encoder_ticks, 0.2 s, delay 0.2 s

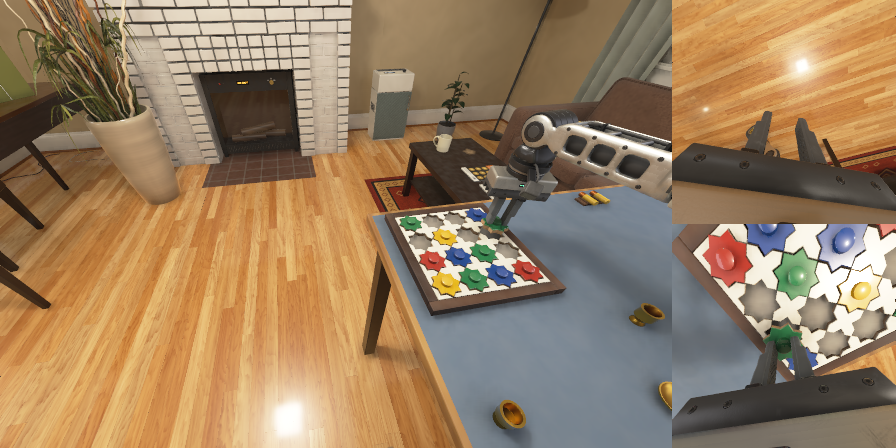R joints 76 62 -79 69 84 -86 27, 493 -463 61, 0 0 -100, 36 93 0, 20. L joints 88 77 -90 61 -89 88 41, 407 607 100, 0 0 -100, 84 -55 0, 34. Torso joints 370. Base. Camera 122 -15 449, 73 -13 -67, -18 -98 0
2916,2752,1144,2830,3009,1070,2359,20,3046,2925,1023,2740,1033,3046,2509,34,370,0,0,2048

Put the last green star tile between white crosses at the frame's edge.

2913,2750,1114,2824,3020,1102,2358,0,3045,2925,1023,2740,1034,3045,2509,34,370,0,0,2048
